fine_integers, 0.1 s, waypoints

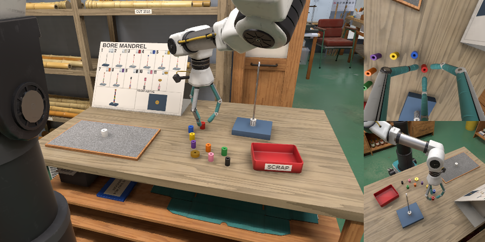R 652 -205 795, 10 -4 -99, 92 -37 10, 37, tips 0 -25 199, 23 13 199, -20 12 199. Camera -212 -249 1210, 89 12 -43, 13 -99 -2
65205,-20498,79538,25313,17089,912,3680,0,-2484,19908,2278,1277,19929,-2010,1206,19889

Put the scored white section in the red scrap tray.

63415,-22985,83601,25361,17028,868,5363,0,-3323,19915,2956,1716,19931,-2862,1643,19891
